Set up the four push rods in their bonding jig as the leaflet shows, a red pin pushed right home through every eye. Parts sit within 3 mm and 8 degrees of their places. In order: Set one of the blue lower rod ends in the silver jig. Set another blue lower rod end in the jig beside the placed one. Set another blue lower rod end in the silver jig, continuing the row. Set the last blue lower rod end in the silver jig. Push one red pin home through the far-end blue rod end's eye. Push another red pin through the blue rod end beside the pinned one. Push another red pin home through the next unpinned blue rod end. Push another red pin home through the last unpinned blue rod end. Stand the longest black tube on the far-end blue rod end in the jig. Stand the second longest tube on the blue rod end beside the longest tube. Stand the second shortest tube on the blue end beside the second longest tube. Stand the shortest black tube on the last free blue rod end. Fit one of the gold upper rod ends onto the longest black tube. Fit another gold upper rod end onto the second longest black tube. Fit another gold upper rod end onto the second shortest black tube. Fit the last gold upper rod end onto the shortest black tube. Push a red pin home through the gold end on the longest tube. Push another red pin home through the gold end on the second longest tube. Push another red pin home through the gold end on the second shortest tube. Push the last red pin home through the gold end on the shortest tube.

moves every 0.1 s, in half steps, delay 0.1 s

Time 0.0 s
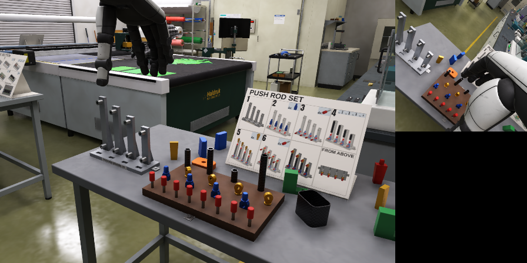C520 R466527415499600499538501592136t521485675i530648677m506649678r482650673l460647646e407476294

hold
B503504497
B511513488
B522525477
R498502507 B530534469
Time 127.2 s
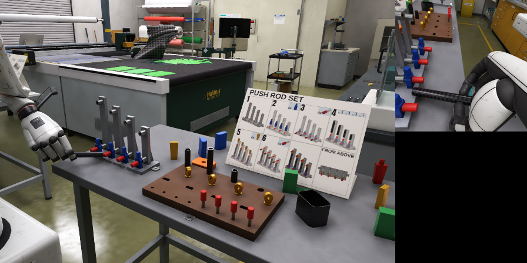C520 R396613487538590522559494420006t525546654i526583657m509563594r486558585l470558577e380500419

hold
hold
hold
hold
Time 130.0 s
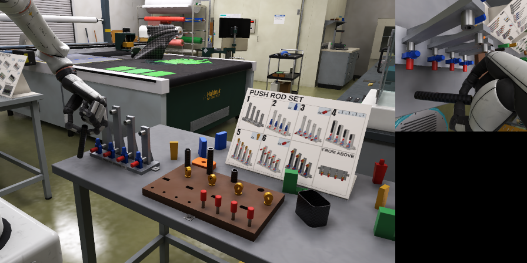C520 R410589483494588452594521527005t525547654i526583656m509564589r486561580l469559572e399480408

R493488502503454503500
R494488506504454504500
R494488509504456504500
R494488509504456504500
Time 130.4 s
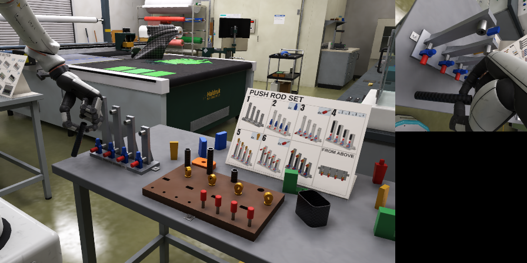C520 R409587484509588453578523558005t525547654i526583656m509564589r486561580l469559572e398474402

R494488509507454504500
R495486511507454504500
R496486513506456503500
R496488513507456501500
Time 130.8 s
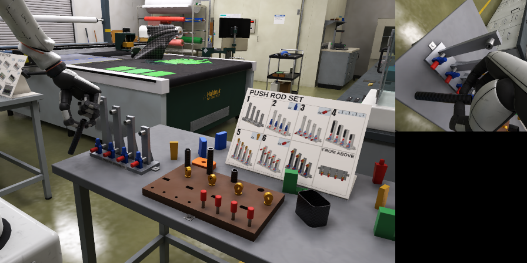C520 R408585488522590461553523582005t525547654i526583656m509564589r486561580l469559572e399468395

R496488510507454501500
R494488509506454500500
R496488510507454498500
R496488510508456497500
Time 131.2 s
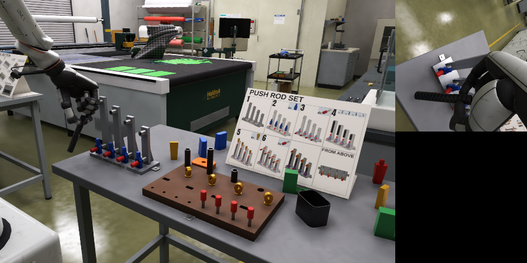C520 R408583491534590474521520596005t525547654i526583656m509564589r486561580l469559572e400464388

R496488510508456497500t502506498i501494498r499500499
R497488511510454496500
R499488513513456496500
R500488511513458496500
